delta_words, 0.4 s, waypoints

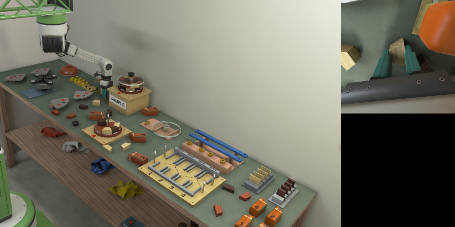R -342 1097 2209, 0 100 0, 32 0 95, 29. Base. Camera 1126, 5 48 88, 100 -10 0

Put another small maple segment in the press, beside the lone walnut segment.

R up 14 near 1 tipaway 0 close 10 B501500500
